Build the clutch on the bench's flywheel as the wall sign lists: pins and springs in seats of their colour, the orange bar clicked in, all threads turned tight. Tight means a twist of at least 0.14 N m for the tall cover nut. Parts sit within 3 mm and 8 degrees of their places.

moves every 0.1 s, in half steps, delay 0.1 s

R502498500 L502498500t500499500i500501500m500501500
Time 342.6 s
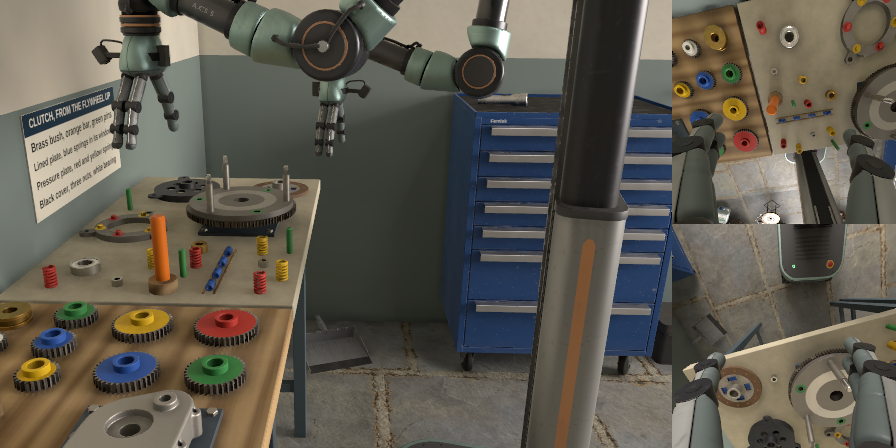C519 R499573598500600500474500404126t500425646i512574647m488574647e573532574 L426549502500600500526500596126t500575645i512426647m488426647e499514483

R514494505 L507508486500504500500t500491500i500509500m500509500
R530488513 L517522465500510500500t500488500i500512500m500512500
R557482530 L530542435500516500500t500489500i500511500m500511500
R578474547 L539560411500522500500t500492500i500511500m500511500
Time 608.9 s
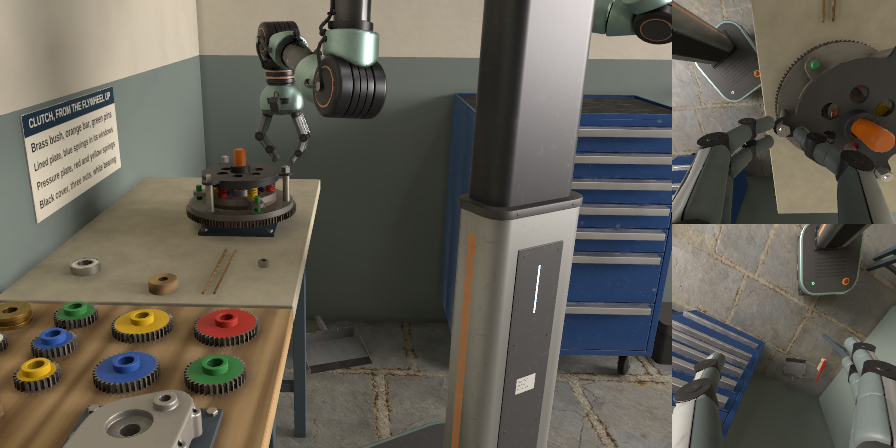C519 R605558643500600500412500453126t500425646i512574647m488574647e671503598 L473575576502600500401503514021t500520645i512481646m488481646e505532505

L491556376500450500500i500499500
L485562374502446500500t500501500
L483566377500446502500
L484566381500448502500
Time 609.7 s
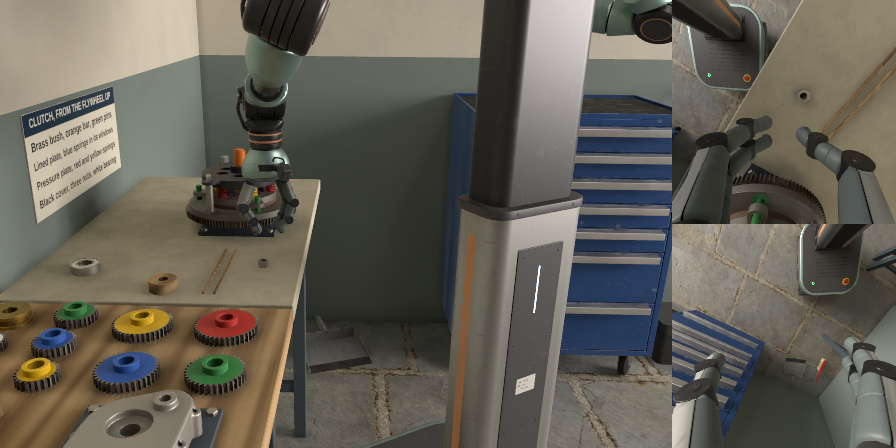C519 R605558642500600500412500453126t500425646i512574647m488574647e671503598 L468600528500600500415500447025t500522646i512479647m488480646e484500462

L495518470500486500500
hold
hold
hold
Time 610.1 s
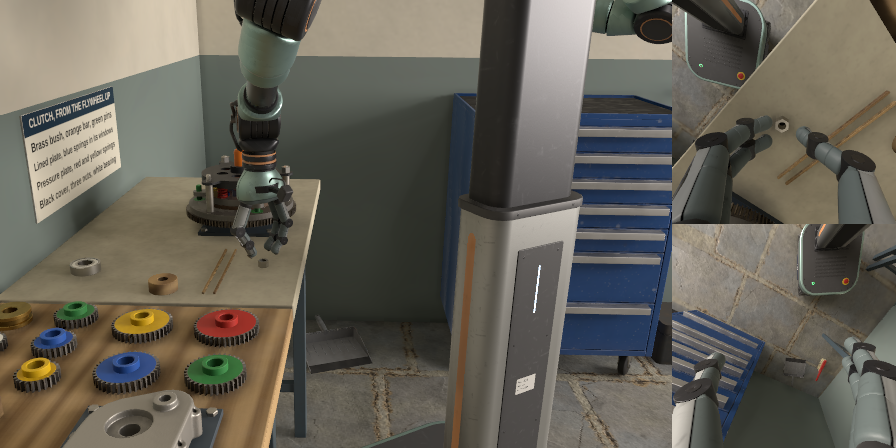C519 R605558642500600500412500453126t500425646i512574647m488574647e671503598 L467605520500600500423500436025t500522646i512479647m488480646e483497460

hold
hold
L500498502
hold
hold
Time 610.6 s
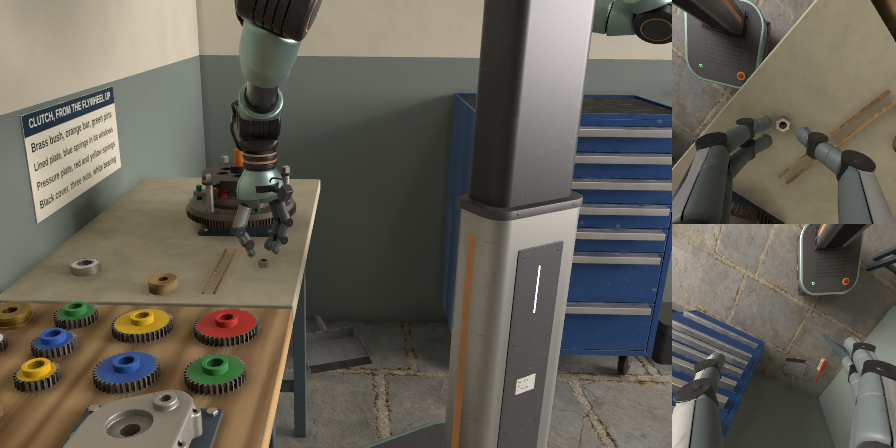C519 R605558642500600500412500453126t500425646i512574647m488574647e671503598 L467605520500600500423500436025t500522646i512479647m488480646e483497460

L500502500
L500510498
L500520496
L500524498
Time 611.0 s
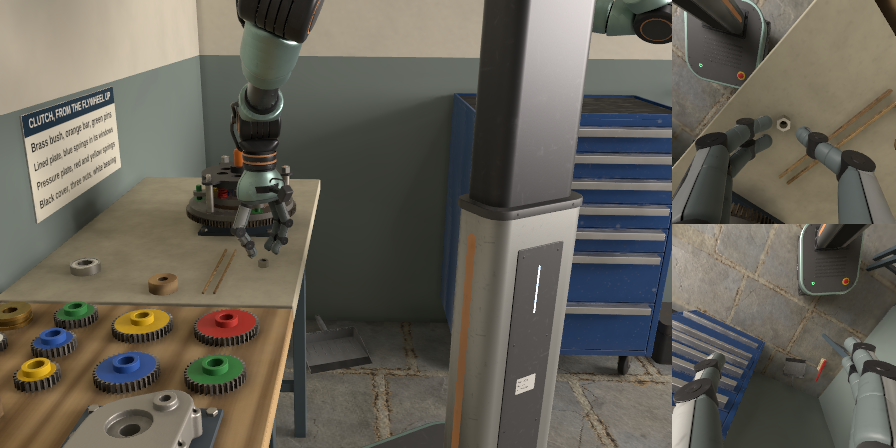C519 R605558642500600500412500453126t500425646i512574647m488574647e671503598 L467606521500600500423500436025t500522646i512479647m488480646e484498460

L500524498
L500518500
L500510500t500496500i500504500m500504500
L500504500t500495500i500505500m500505500
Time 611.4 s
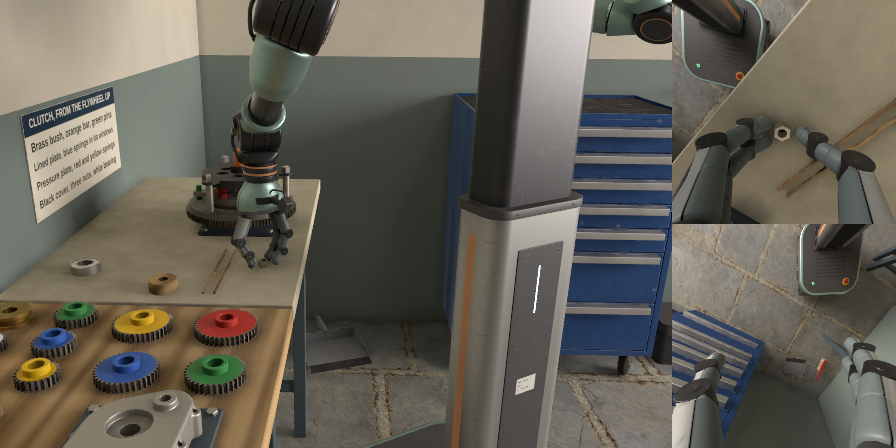C519 R605558642500600500412500453126t500425646i512574647m488574647e671503598 L467611520500600500423500436025t500522646i512479647m488480646e488502462

Lt500495500i500505500
Lt500495500i500505500m500505500
Lt500495500i500505500m500504500
Lt500483493i500512495m500512495
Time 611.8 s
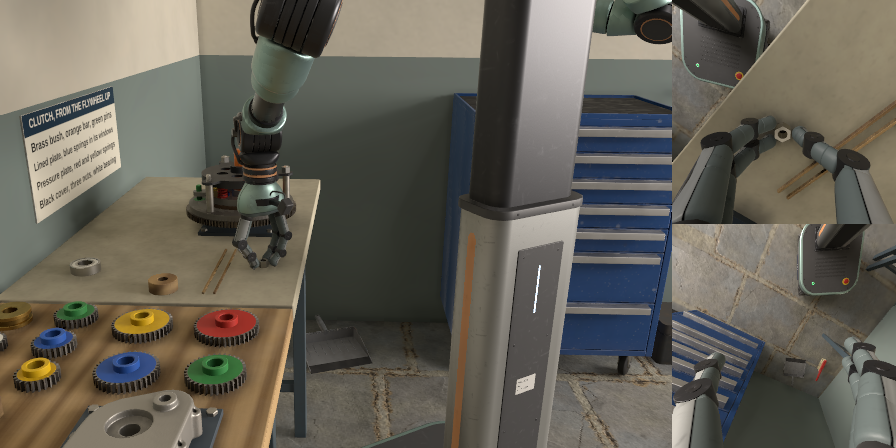C519 R606558642500600500412500453126t500425646i512574647m488574647e671503598 L467611520500600500423500436016t500517646i512484647m488485647e488502462

Lt500469482i500524488m500524488
Lt500475486i500520491m500520491
L500498500t500481490i500515493m500516493
L500490500t500481490i500516493m500516493
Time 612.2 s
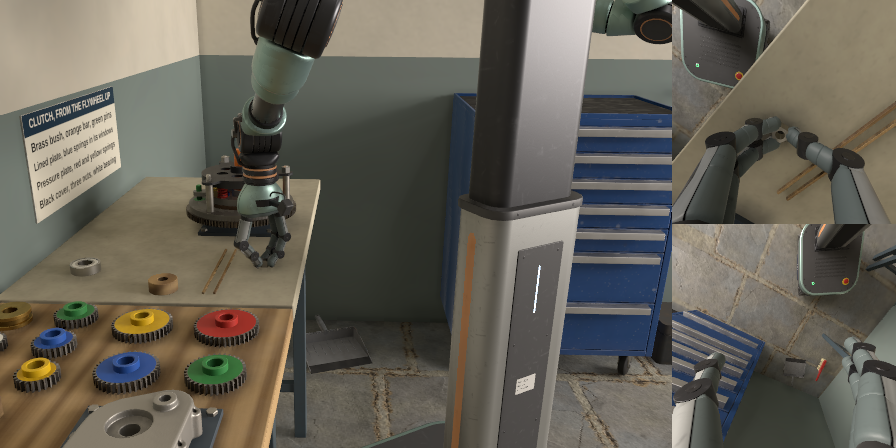C519 R605558642500600500412500453126t500425646i512574647m488574647e671503598 L467611520500600500423500436004t500510643i512489645m488489645e488503462

L498482502
L488468512500492498500
L477454527500482498500
L460438550502468498500
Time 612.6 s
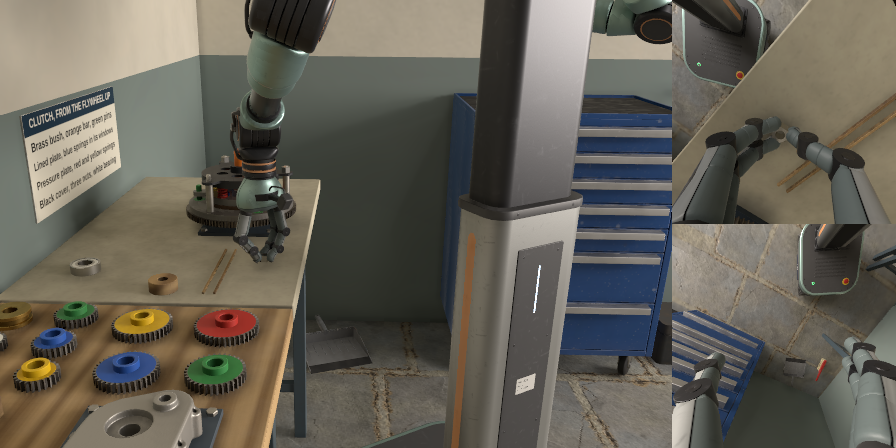C519 R606558642500600500412500453126t500425646i512574647m488574647e671503598 L466608521500600500424500435004t500510643i512489645m488489645e485500462

L447430570504456498500
L439422580504450498500
L439418582504448498500
L441416580504448498500
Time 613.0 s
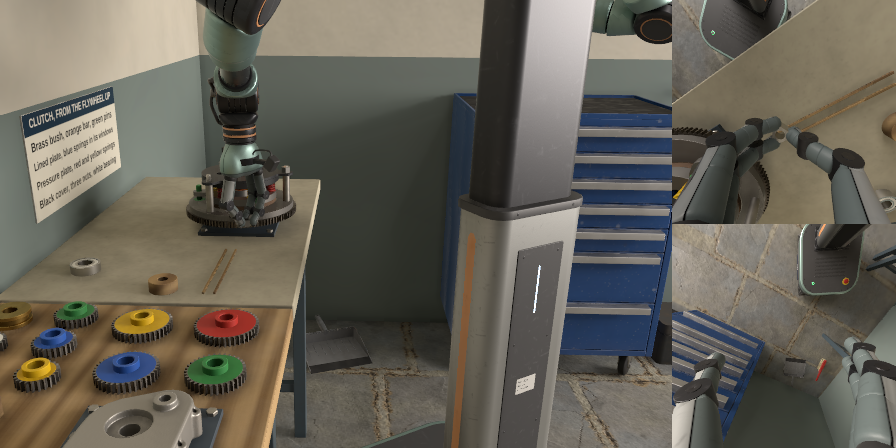C519 R605558642500600500412500453126t500425646i512574647m488574647e671503598 L456594534501600502446503416004t500510643i512489645m488489645e466494466

L441418578504448498500
L439432576504452498500
L441452570504458500500
L446472558504468500500
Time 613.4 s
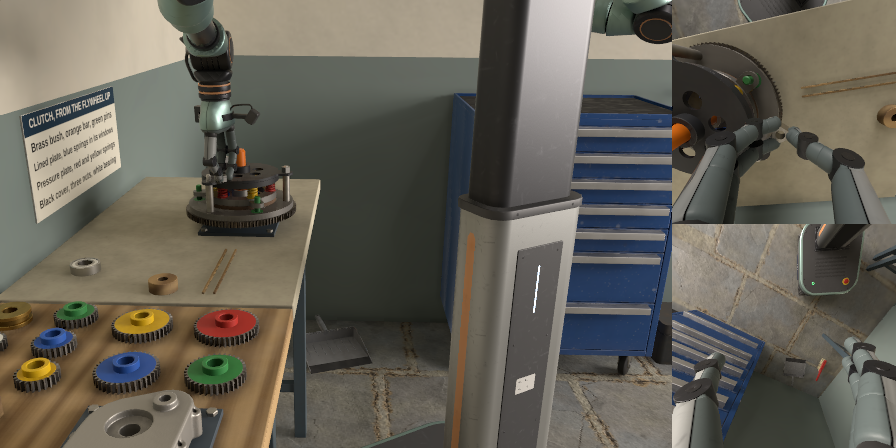C519 R605558643500600500412500453126t500425646i512574647m488574647e671503598 L443578551501600505479505402004t500510643i512489645m488489645e450486476

L459488542502478500500
L479498521502488500500
hold
hold
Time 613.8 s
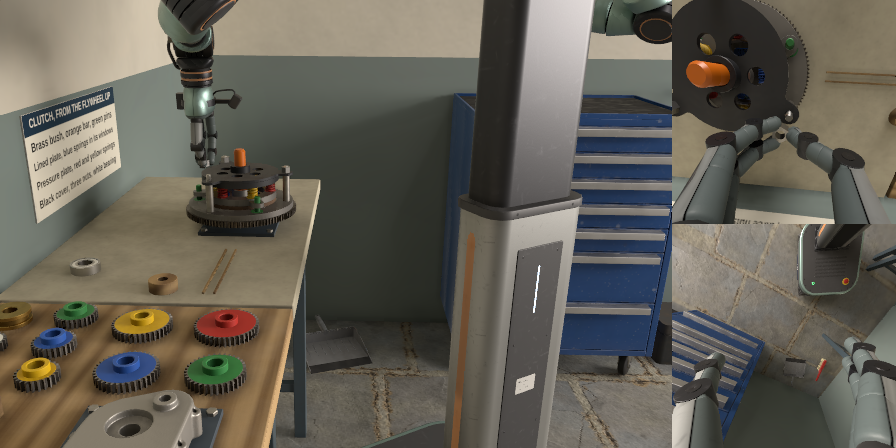C519 R605558642500600500412500453126t500425646i512574647m488574647e671503598 L434574561501600507497507400004t500510643i512489645m488489645e452496482

L502498496
hold
hold
hold
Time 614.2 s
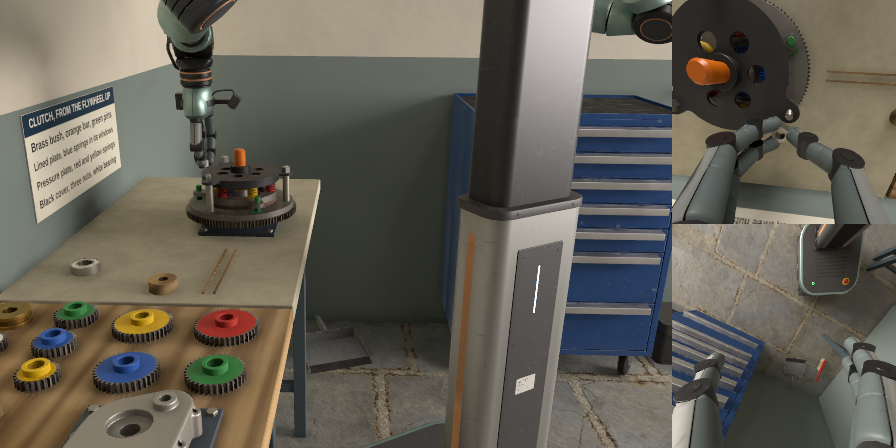C519 R605558642500600500412500453126t500425646i512574647m488574647e671503598 L434574561501600507497507400004t500510643i512489645m488489645e452495482

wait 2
L502498496
hold
L502498498
hold
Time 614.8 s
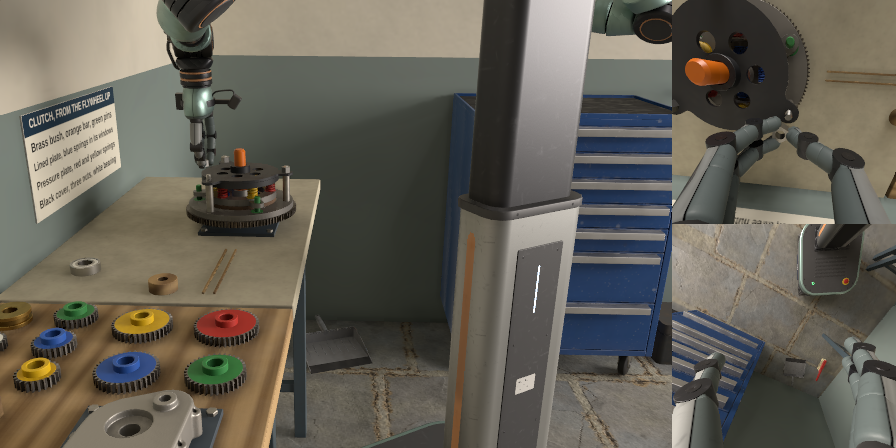C519 R605558642500600500412500453126t500425646i512574647m488574647e671503598 L434574560501600507497507400004t500510643i512489645m488489645e451495481

hold
L510508492
L517520485
L518522487
L508518494
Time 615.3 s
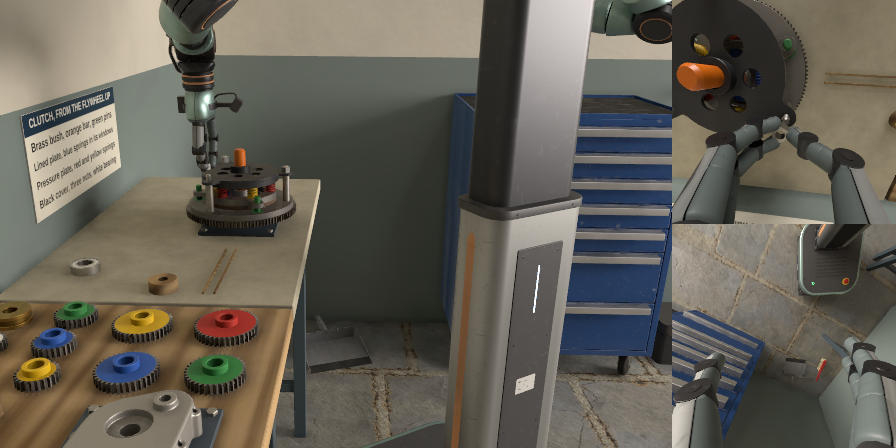C519 R605558643500600500412500453126t500425646i512574647m488574647e671503598 L436576559501600507497507400004t500510643i512489645m488489645e453496480

L502514498
L500512500
L502508500
hold
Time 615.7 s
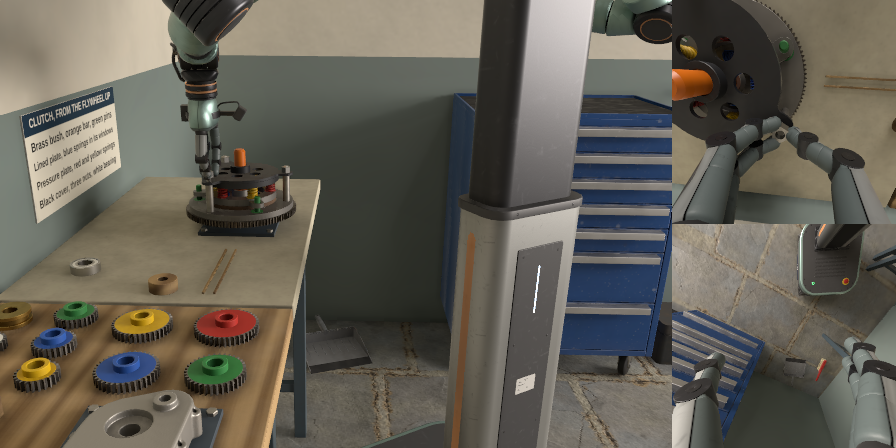C519 R605558642500600500412500453126t500425646i512574647m488574647e671503598 L436580558501600507497507400004t500510643i512489645m488489645e456500480

hold
L500500500500520500500
L498500500500542500500
L498500500500570500500
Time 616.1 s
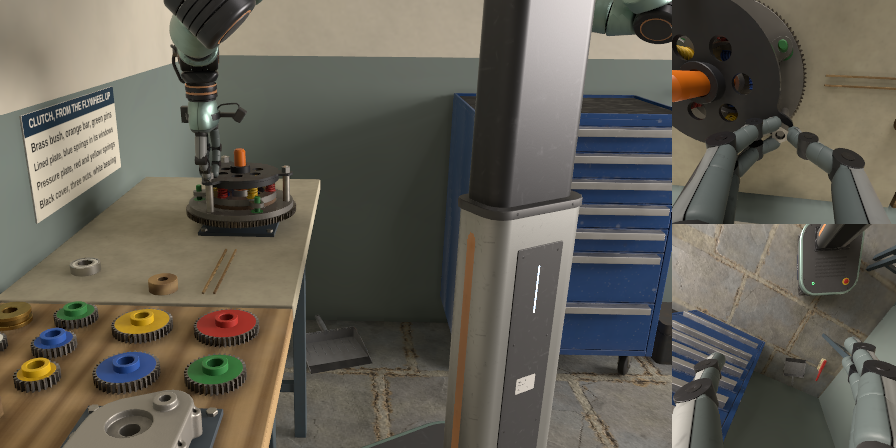C519 R605558642500600500412500453126t500425646i512574647m488574647e671503598 L436580558501600507492507401004t500511644i512489645m488489645e457500481

L498500502500592500500
L498500502500604500500
L498500502500608500500
L498500504500610500500
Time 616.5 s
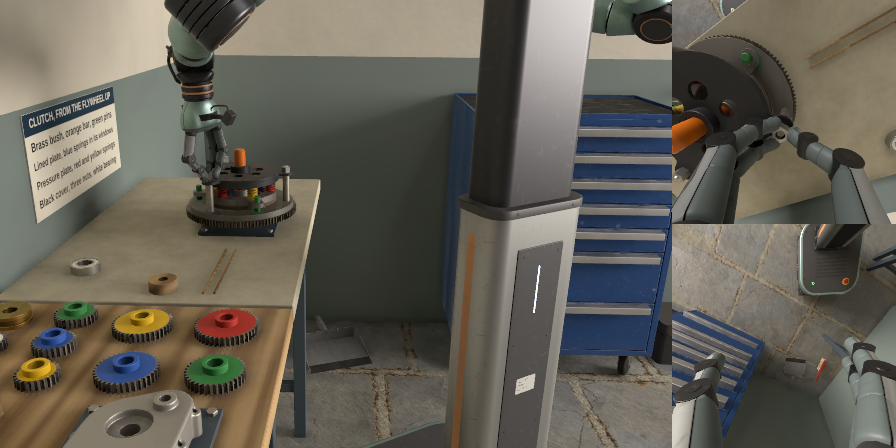C519 R605558642500600500412500453126t500425646i512574647m488574647e671503598 L436580559505600505438507422004t500511644i512489645m488489645e456501482

L498500504500606500500
L500500504500608500500
L502500504500606500500
L502500504500604500500
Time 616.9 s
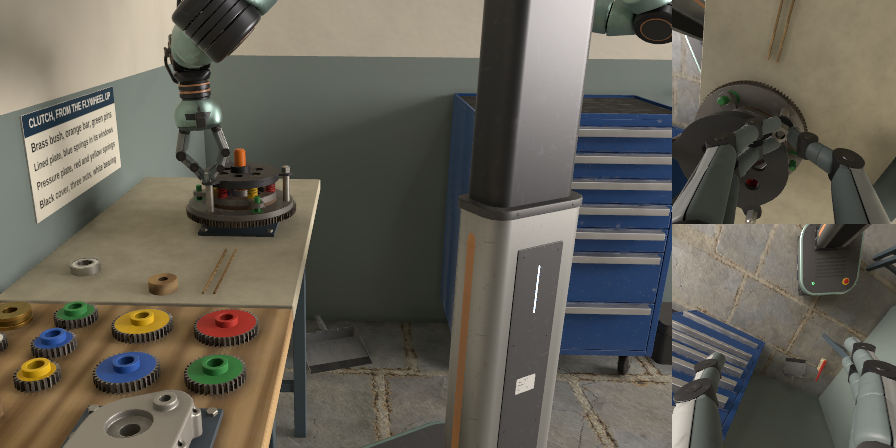C519 R605558642500600500412500453126t500425646i512574647m488574647e671503598 L435580559507600501401507488004t500511644i512489645m488489645e458506486

L504500504502604500500
L504500504502608500500
L504500504500602500500t500486493i500512495m500512495
L504500502500584502500t500495498i500504499m500504499
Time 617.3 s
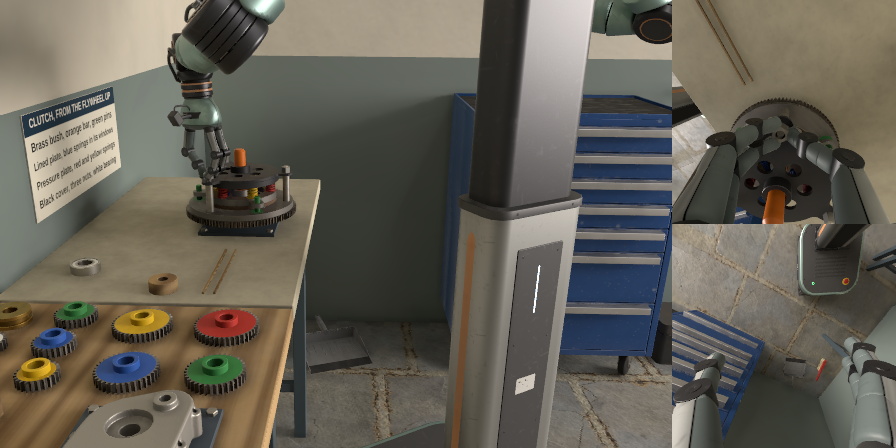C519 R605558642500600500412500453126t500425646i512574647m488574647e671503598 L436580560506600496420507559004t500510643i512489645m488489645e460510489

L504500502502558502500t500501500i500499500m500499500
L502500500504510502500t500502500i500498500m500498500
L502500498506464504500t500503500i500498500m500497500
L500500496506424504500t500503500i500497500m500497500
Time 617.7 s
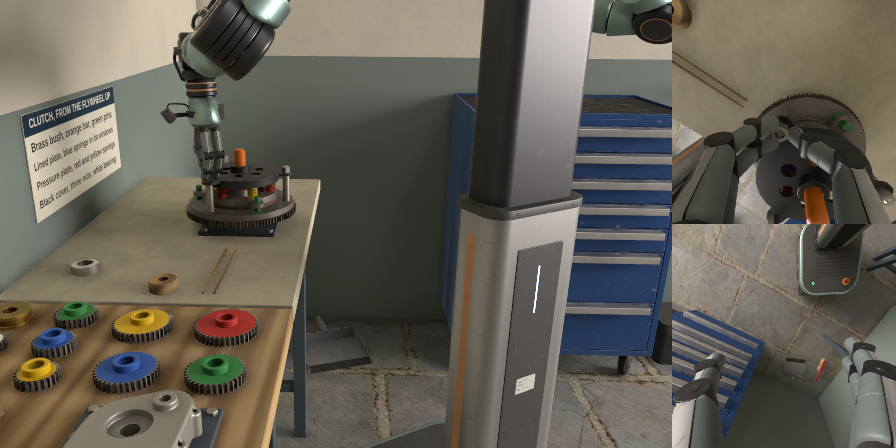C519 R605558642500600500412500453126t500425646i512574647m488574647e671503598 L436580561503600495449506586008t500512644i512486646m488487646e462512490

L500498496504398502500t500503500m500497500
L500498496500384500500
L500498496500384500500i500499499m500499500
L500498494500386500500t500502500i500499500m500499500
